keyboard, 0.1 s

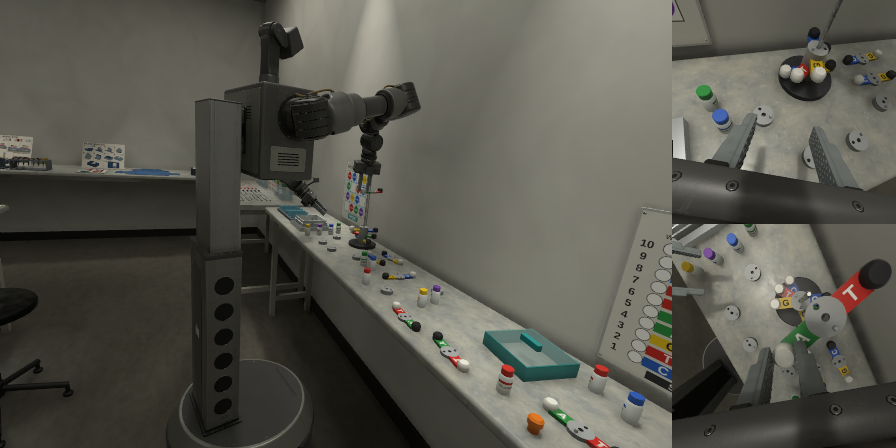R 138 183 1469, -4 98 21, 98 0 19, 24. L -31 328 1588, 77 64 -4, -6 0 -100, 58. Base. Camera 467, 2 24 97, 100 -9 0

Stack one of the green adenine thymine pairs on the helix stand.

R> a2 w3 x10
